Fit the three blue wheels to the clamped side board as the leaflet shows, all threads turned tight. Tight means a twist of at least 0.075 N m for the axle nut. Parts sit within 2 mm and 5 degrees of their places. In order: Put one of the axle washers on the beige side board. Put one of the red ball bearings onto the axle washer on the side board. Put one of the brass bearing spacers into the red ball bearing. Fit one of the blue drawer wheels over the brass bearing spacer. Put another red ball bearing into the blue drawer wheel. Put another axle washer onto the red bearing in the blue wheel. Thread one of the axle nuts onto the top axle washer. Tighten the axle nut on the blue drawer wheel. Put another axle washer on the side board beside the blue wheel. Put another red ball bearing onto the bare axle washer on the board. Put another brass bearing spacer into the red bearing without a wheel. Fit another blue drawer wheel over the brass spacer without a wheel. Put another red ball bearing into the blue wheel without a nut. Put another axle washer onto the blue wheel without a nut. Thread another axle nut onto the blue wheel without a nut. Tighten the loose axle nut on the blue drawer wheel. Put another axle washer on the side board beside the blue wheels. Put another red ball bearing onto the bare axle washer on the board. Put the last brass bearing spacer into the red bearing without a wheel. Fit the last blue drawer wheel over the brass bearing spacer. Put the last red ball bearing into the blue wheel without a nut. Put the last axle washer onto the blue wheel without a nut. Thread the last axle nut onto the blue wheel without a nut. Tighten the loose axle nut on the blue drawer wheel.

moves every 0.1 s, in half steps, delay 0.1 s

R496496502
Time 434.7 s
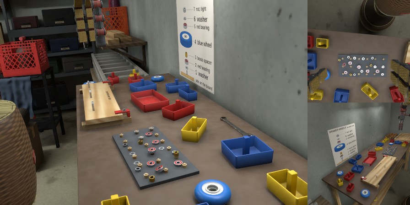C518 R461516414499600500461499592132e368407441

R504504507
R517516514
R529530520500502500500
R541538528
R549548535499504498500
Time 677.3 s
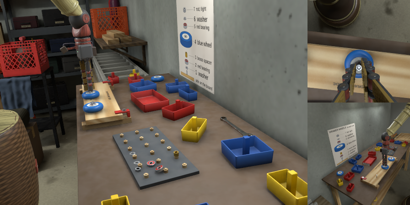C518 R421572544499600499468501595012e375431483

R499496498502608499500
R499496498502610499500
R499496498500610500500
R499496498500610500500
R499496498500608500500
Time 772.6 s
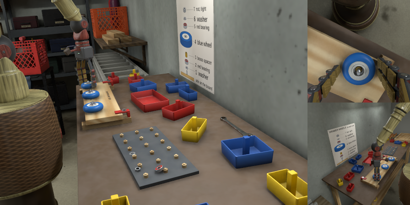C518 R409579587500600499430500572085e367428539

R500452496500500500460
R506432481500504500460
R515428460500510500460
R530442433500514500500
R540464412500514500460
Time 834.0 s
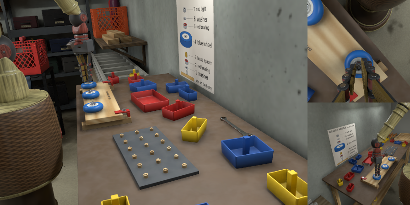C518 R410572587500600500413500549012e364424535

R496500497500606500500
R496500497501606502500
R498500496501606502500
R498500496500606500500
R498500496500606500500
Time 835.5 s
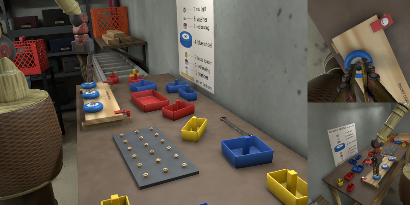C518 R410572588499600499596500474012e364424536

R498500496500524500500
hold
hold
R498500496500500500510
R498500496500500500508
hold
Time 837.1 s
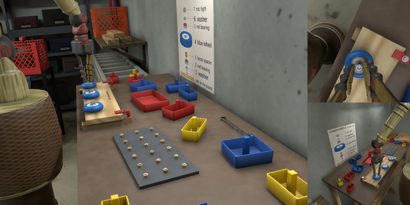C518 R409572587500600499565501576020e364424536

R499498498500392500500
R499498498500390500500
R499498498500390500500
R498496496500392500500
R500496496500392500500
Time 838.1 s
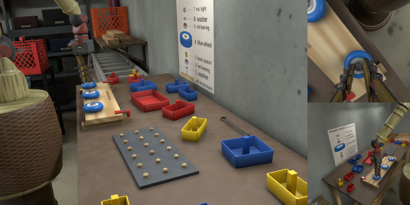C518 R409572587499600500403499525020e364424536

R498496496500390500500
R498496496500390500500
R498498496500392500500
R499498498502392499500
R499498498502392499500
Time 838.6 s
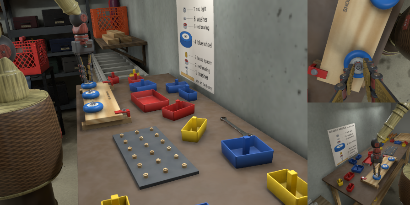C518 R409572587499600499427499432020e364424536

R499496498500390500500
R499496498500398500500
R501496497500436500500
R500498496500476500500
hold
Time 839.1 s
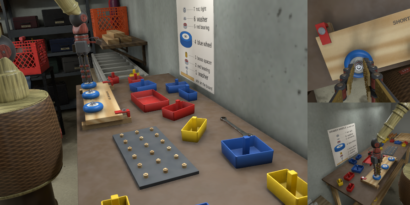C518 R410572588499600499505499400020e364424536

hold
R499496498502502499488
hold
R498496496500504500500
R498498496500510500500
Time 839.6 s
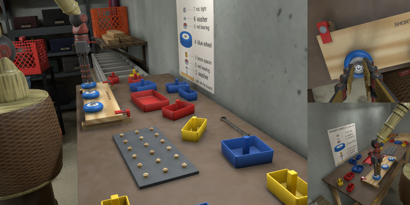C518 R410572588500600500507500400020e364424536

R499498498500546500500
R499496498500586500500
R498496496500606500500
R500496496500608500500
R500496496500610500500
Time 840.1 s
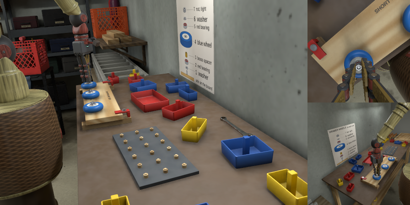C518 R409572588499600499455499411012e364424536

R498496496500610500500
R498496496500610500500
R497496495500608500500
R497496495500608500500
R497496495500610500500
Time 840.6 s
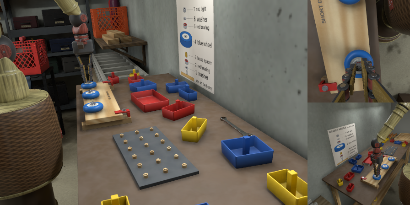C518 R410573588500600500400500491012e364424536

R497496495501610502500
R497496495501610502500
R497496495498610501500
R497496495498608501500
R495496496500608500500
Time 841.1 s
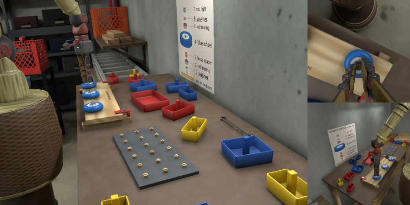C518 R410573588500600500440500580012e364424536

R495496496501610502500
R496496497501610502500
R496496497501610502500
R496496497500608500500
R496496497500608500500
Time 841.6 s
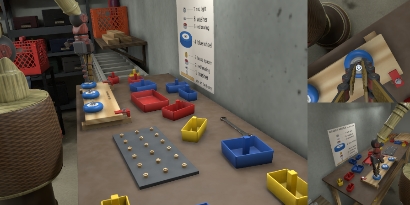C518 R410573588500600500535501594012e364424536

R496496497500610500500
R496496497501610502500
R496496497501610502500
R496496497500610500500
R498496496500608500500
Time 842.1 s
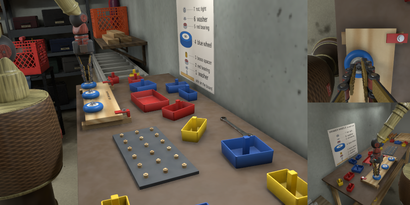C518 R410573587499600499598501520012e364425536

R498496496500600500500
R498496496500564500500
R498496496500524500500
hold
hold
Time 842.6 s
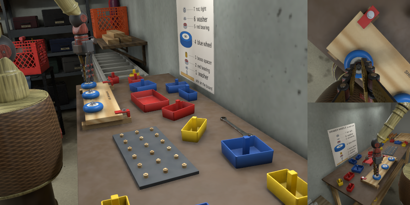C518 R410573588500600499588500453012e364424536

R498496496500500500510
R498496496500498500508
hold
R498496496500490500500
R498496496500456500500
R499496498500416500500
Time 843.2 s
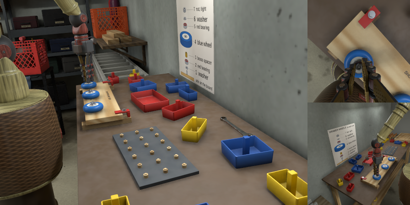C518 R409573587500600499591500459018e364424536

R500498500500396500500
R500498500500392500500
R499498498500392500500
R498496496500390500500
R498496496500390500500
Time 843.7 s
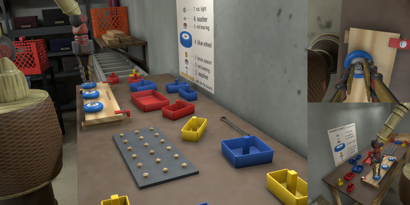C518 R409573588500600499586501551020e364425536

R501496497500392500500
R501498497500392500500
R499498498500390500500
R498496496500390500500
R498496496500392500500
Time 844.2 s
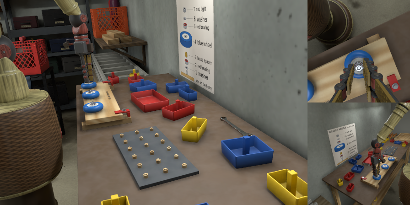C518 R409573588500600499503501600020e364425536

R499496498500392500500
R499498498500390500500
R499498498500390500500
R500498496500392500500
R500496496500392500500
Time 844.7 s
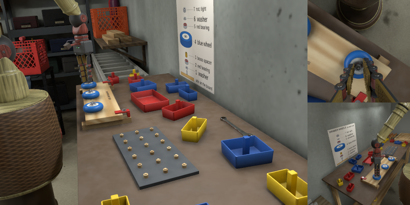C518 R409573588500600500417500556020e364424536

R499496498500392500500
R499496498500390500500
R499498498500390500500
R498498496500392500500
R498496496500392500500
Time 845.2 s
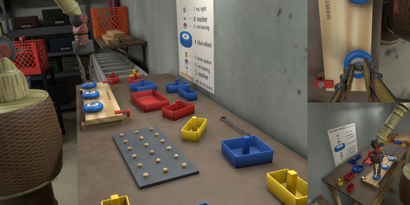C518 R410573588499600499408499460020e364425536

R498496496500390500500
R499496498502390499500
R499498498502392499500
R499498498500400500500
R499496498500436500500
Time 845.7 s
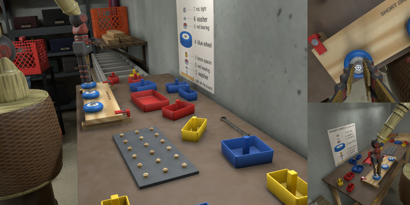C518 R409573587499600500484499401020e364424536

R499496498500476500500
hold
hold
R500498496500502500488
hold
R499496498500502500500
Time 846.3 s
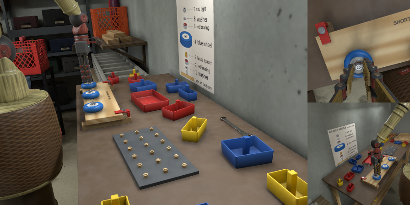C518 R409573587499600499503499400020e364425536

R499496498502510499500
R499496498502546499500
R498498496500586500500
R498498496500604500500
R498498496500608500500
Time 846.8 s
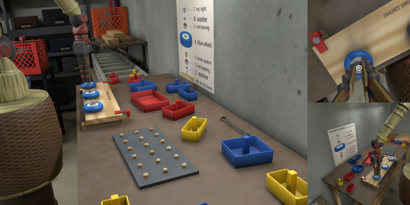C518 R410573588500600500470500404012e364424536

R498496496500608500500
R498496496500608500500
R497496495500608500500
R497496495501610502500
R497496495501610502500
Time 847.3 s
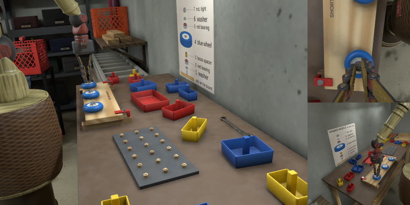C518 R410573588500600500404500473012e364424536

R497496495500608500500
R497496495498608501500
R497498495499608503500
R498498496501608502500
R496498497500608500500
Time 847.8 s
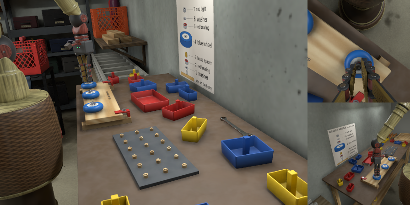C518 R410573588500600499425500567012e364424536

R496496497500610500500
R496496497501610502500
R496496497501608502500
R496496497500608500500
R496496497500608500500
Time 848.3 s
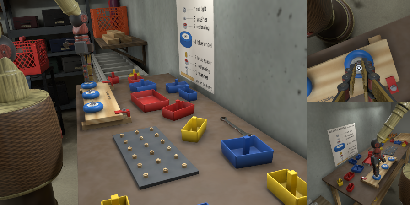C518 R410573587499600499516501599012e364425536

R498498496500608500500
R498498496501608502500
R498498496502608499500
R498498496500610500500
R498498496500610500500
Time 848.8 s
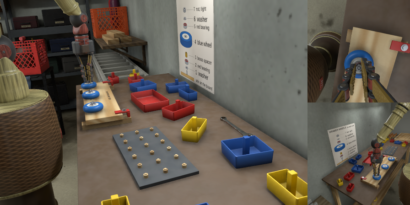C518 R410573588499600499592501540012e364425536

R498496496500608500500
R498496496500600500500
R498496496500564500500
R498496496500524500500
hold
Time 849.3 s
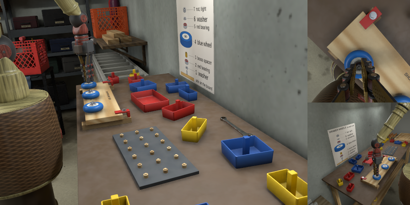C518 R410573588499600500589500455012e364425536

hold
R498496496500498500510
R498496496500498500508
hold
R498496496500490500500
R498496496500454500500
R501496497500416500500
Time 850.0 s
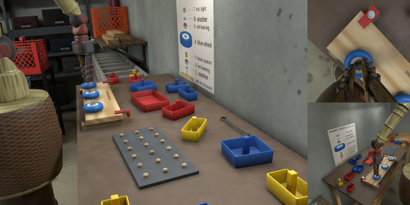C518 R409573587499600499590500456017e364425536

R502498499500396500500
R500498500500392500500
R499498498500392500500
R498496496500390500500
R498496496500390500500
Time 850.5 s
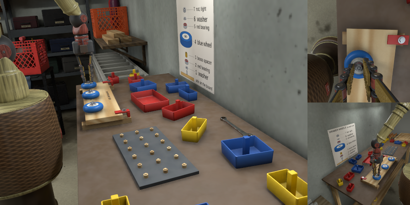C518 R410573588499600499591501542020e364425536

R498496496500392500500
R499498498500392500500
R499498498500390500500
R501496497500390500500
R500496496500392500500
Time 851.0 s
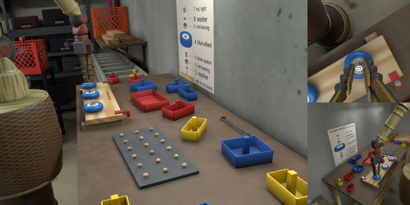C518 R409573588500600499512501599020e364425536

R498496496500392500500
R499498498500390500500
R499498498500390500500
R499498498500392500500
R499496498500392500500
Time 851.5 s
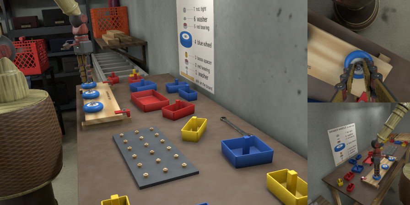C518 R409573588500600499423500563020e364425536

R499496498500392500500
R498496496500390500500
R498498496500390500500
R501498497500392500500
R501496497500392500500
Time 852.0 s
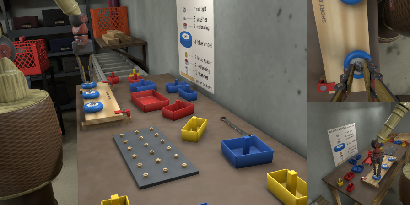C518 R409573587499600499405499468020e364425536

R499496498500390500500
R498496496500390500500
R498498496500392500500
R498498496500400500500
R499498498500436500500
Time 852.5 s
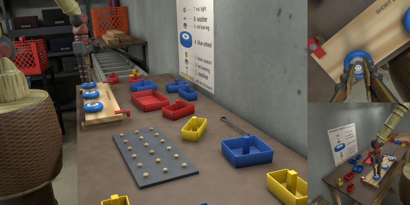C518 R410573587499600499476499403020e364425536

R499496498500476500500
hold
hold
R498498496502502499488
hold
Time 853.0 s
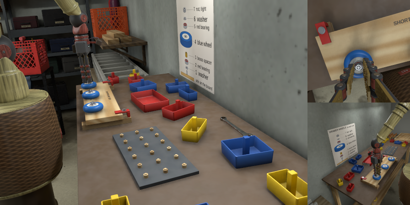C518 R409573588499600499504499400020e364425536

R499496498500502500500
R499496498500510500500
R499498498500546500500
R500498496500584500500
R500498496500604500500
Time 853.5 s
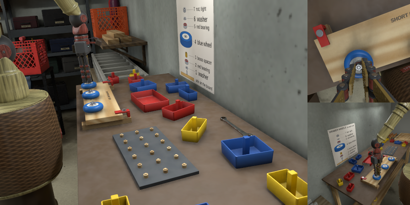C518 R409573588500600499489499401013e364425536

R499498494500610500500
R499498494500610500500
R497496495500610500500
R497496495500610500500
R497496495500608500500
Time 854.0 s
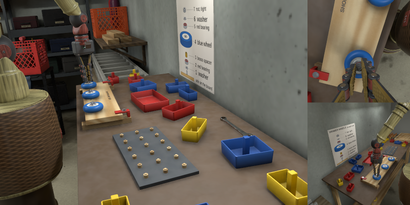C518 R410573588500600500411500454012e364425536

R497496495500608500500
R497498495501610502500
R497498495501610502500
R495498496499610503500
R495498496498608501500
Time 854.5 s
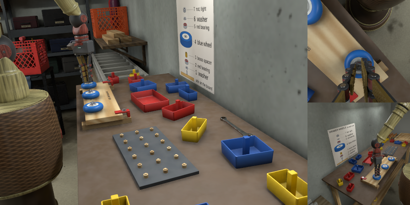C518 R410573588500600500413500550012e364425536

R495498496500608500500
R495498496500610500500
R496496497501610502500
R496496497501608502500
R496498497501608502500
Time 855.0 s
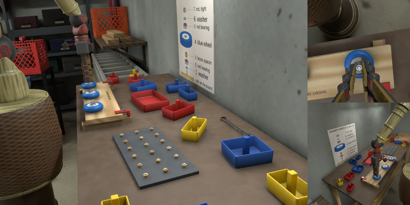C518 R410573587500600499496501600012e364425536

R496498497500610500500
R496498497500610500500
R496498497502610499500
R499498498502608499500
R499498498501608502500
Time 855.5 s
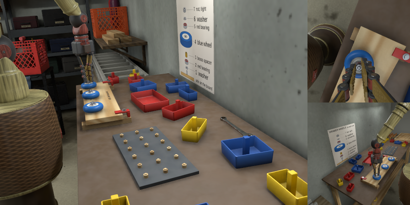C518 R410573587500600499582501558012e364425536

R499496498501608502500
R499496498500610500500
R498496496499602498500
R498496496500564500500
R498496496502524499500
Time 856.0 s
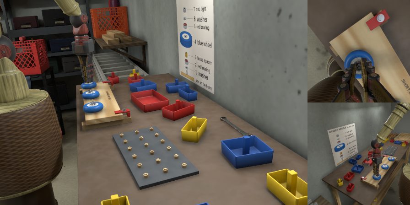C518 R409573588499600499593500464012e365425536

hold
hold
R500496496498498501510
R500496496498498501509
R500496496500498500500
